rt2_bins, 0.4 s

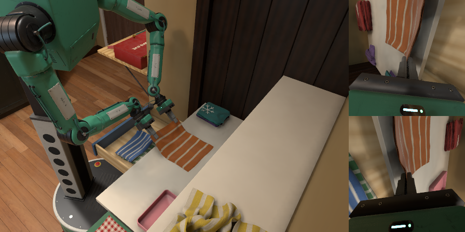R 410 33 842, 68 -30 -67, 61 -28 74, 3. L 489 175 844, 67 -38 -64, -54 34 -77, 3. Base. Camera 649 -884 1812, -12 75 -66, 98 18 3

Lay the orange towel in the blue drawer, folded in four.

0 123 116 179 147 168 131 255 123 116 177 147 162 130 255 128 128 128
